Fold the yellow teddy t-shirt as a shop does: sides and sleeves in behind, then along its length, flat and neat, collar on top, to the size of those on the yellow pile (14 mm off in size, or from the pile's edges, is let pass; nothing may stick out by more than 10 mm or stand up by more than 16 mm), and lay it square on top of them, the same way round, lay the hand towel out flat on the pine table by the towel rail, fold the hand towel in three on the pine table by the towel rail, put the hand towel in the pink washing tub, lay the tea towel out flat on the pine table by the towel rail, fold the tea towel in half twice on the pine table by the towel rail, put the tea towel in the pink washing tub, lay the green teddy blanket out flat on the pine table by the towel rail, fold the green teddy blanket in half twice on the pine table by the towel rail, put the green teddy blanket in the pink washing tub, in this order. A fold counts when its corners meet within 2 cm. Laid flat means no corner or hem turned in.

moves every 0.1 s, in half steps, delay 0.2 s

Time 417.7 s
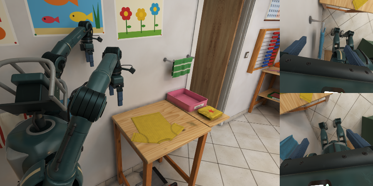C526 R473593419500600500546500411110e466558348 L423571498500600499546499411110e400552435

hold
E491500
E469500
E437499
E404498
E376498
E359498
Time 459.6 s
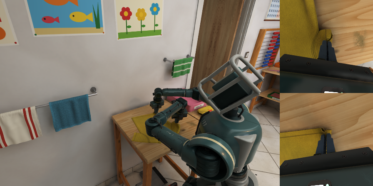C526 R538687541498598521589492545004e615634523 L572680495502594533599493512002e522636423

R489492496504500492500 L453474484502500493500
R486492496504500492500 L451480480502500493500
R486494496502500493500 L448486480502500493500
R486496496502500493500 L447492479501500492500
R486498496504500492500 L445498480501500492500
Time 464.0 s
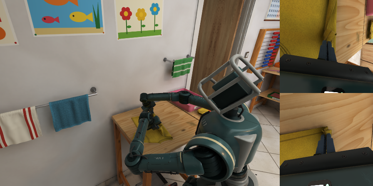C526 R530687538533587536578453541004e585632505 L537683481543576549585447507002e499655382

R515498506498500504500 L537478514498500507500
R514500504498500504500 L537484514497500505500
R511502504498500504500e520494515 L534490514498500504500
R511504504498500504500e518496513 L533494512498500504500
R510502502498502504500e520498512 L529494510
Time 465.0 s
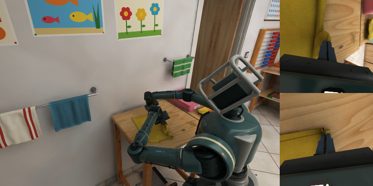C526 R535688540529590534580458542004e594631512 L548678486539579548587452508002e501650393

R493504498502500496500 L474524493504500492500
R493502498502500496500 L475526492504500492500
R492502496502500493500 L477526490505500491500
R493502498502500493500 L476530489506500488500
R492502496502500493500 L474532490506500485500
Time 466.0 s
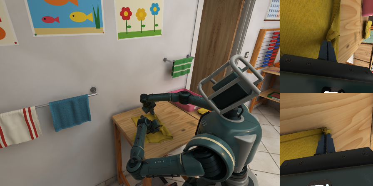C526 R532689539536586536577451541004e585633505 L537689482551568552578438504002e501662380

hold
R500498500500500500503 L500498500500500500510
R497498500498500501506 L500498500500500500508
R497498500498500504500
R499498498498500504510 L499498498500500500504
R500498500 L497496500
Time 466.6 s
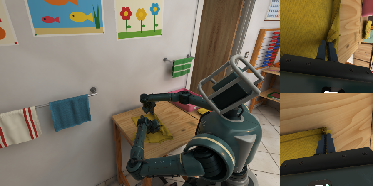C526 R532689539536586536577451541004e585633505 L537689482551568552578438504009e500662380

R500498500500500503513 L497496500498500501507
R496500498496500511500 L493498498496500508500
R493500498492500519503 L489500496494500518504
R489502496492500522500 L486500496492500522500
R489502496491500520500 L486500496492500522500
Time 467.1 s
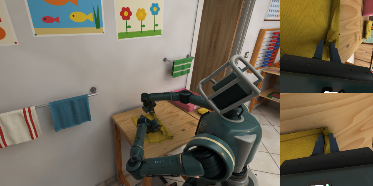C526 R531688538531589534579456542017e588632507 L536688481550570551580440505018e500660380

R488502494492500519500 L482500494491500520500e490468510
R485502494494500515503 L479502494491500520503
R484502493494500515500 L477502493492500522500
R481502492494500515500 L478502492492500522500
R482502494494500515500 L478500492490500523500
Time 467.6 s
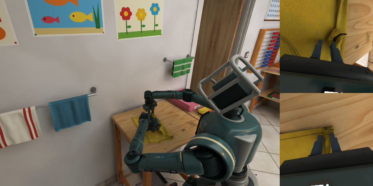C526 R527689537513595527586475544023e595633513 L531688480533583545591459509025e497652383

R482502494494500515505 L478500492492500522503
R481502492494500515500 L474500490492500519500
R477500490494500515503 L470498488493500516503
R473500489493500516500 L467496488494500515500
R473496489494500518500 L467492488494500515500
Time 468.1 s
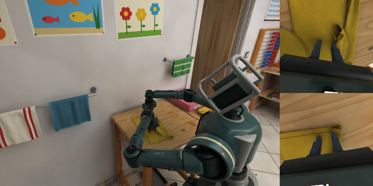C526 R523689535501597523589489545028e597634514 L526688478517590539597477511028e496647385

R473478489504500515500 L466478486493500516500
R474460490512500511500e496474501 L465462485494500518500
R473450489518498509500e490468498 L465456485494500518500
R475452492516500507500 L466458486493500516500
R483470495509500505500 L478472492
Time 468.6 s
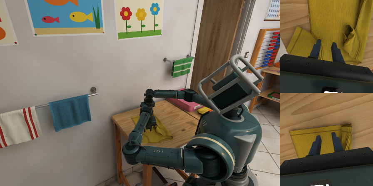C526 R515684532488597523589500545031e597632515 L516684474503594534599492512031e495641384

hold
hold
hold
R526500507493500495490 L534502511494494499490
R550500514487500493479 L569502519486488498479
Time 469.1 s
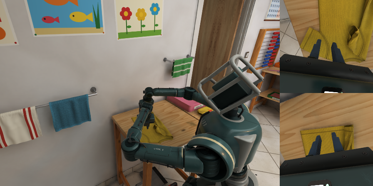C526 R512678531484594530589500546031e596629514 L512678472497595531599500512031e494637384

R560498521482500491500 L586500523483488498500
R559498519482500491480 L583500520485486497479e534486570
R558496518482500491500 L580502520485486497500
R558498518484500493500 L579504521486488498500
R548512518491500495500 L568512520492494499500
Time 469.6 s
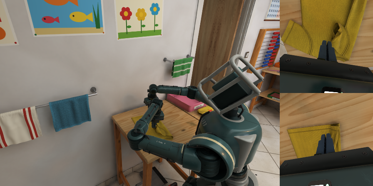C526 R525677535491598518589500546000e604629519 L530678477496598519597500523000e500635398

R537524514 L552524520
R532528511499500498500 L542530520
R530528512 L538530518
R519530508 L523530512
R507530502 L508530504
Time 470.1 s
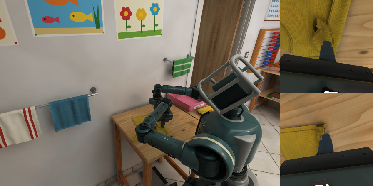C526 R536682539494599512589500546000e614632523 L545683483496599513596501527000e509636411

R500528500 L500530500
R499526498 L497528500
R492518496 L489518499
R486506496 L478508498
R482500494 L473502499
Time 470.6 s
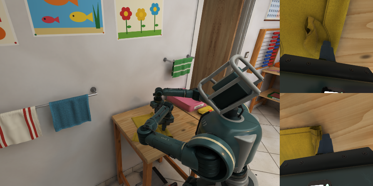C526 R538689540494599512589500546000e616635523 L547691484496599513596500527000e511640412

R482500494e485494494 L473500499
R482500494e485494494 L473500499
R484500493e488496494 L473500499
R482502494 L473500499
R482500494 L473500499500498500500
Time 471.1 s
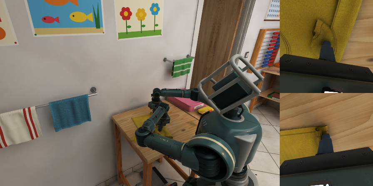C526 R533690538494599512589500546000e612635522 L540691483496599513596500527000e509640409

R482502494 L473500499
R482500494 L473500499
R481500492 L472500497
R480500491 L473500496
R481502492 L473500496e490494488
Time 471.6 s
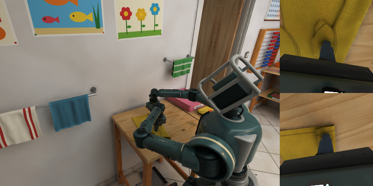C526 R528690536494599512589500546000e607635520 L532691483496599513596500527000e507640407

R481502492 L475500497e491494489
R478500492 L472500497e491494489
R478500492 L472500497
R479500494 L472502497
R480502491 L473502499
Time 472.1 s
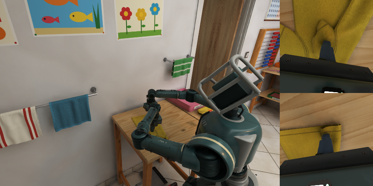C526 R523690534494599512589500546000e601635517 L525691482496599513596500527000e504639404

R480502491 L472500497
R478498492501500502500 L473496496
R478476492511500507500 L475476494
R478452492522500511500 L475454492
R478440492526500513500 L474444490
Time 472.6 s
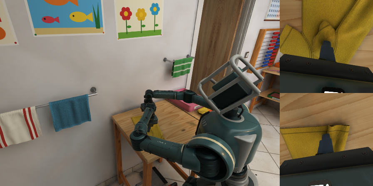C526 R517689531492599515589500546000e596634513 L517690481496599513596500527000e502638401

R478444492523500512500 L477448490
R485466494513500507500 L486468496
Re500486500 L496488498
hold
R500500500500500500500
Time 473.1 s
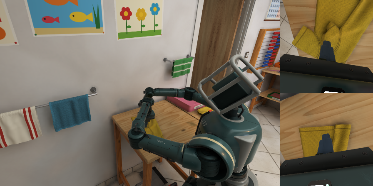C526 R512678530484594530589500546000e596630514 L513679479496599513596500528000e500633399

L504502499
L525510496
L545520489e501504502
L557524488
L557524488
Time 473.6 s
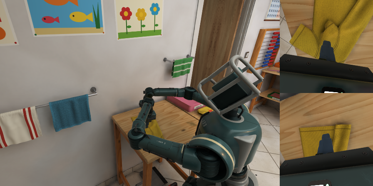C526 R512678530484594530589500546000e596629514 L516681478496599513596500527000e500634399

L557524488
L552524489
L532522492
L513520497
L503520500
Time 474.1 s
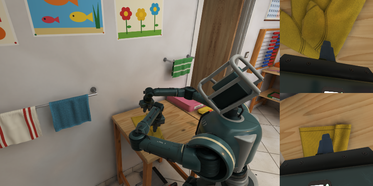C526 R512678530484594530589500546000e596628514 L531687475496599513596501527000e501637400

L501520502
L508512501
L518504501
L524500501
L524500504
